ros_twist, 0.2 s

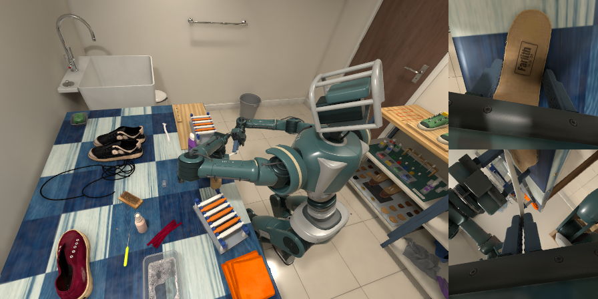R 385 148 816, -70 68 -22, -15 -44 -89, 5. L 330 296 755, -21 14 -97, 55 83 0, 61. Base. Camera -219 695 1594, 57 -45 -69, -54 -84 10

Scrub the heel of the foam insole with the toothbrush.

right_twist: {linear: {x: -0.036, y: -0.116, z: -0.004}, angular: {x: 0.00, y: 0.00, z: 0.00}}
right_gripper: {position: 0.000}
left_twist: {linear: {x: 0.000, y: 0.000, z: 0.000}, angular: {x: 0.00, y: 0.00, z: 0.00}}
left_gripper: {position: 0.055}
cmd_vel: {linear: {x: 0.000, y: 0.000}, angular: {z: 0.00}}
